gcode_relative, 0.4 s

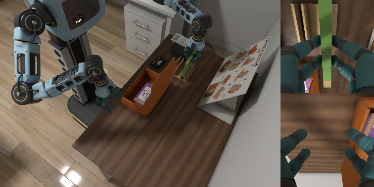R 446 -203 966, 26 1 -97, -8 100 -1, 61, tips 19 -39 131, 19 38 131, -19 38 131, -19 -38 131. L 582 287 945, 1 1 -100, 100 7 1, 7, tips 19 11 130, 19 -13 131, -19 -12 131, -19 12 130. Base. Camera 828 -501 1776, -32 43 -84, 79 62 1

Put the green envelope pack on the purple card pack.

T1 G91 G1 X0.0 Y0.0 Z0.0 A0.0 B0.0 C0.0 S60.3
T2 G91 G1 X-59.2 Y-15.6 Z28.3 A0.2 B-5.9 C-0.1 S0.0
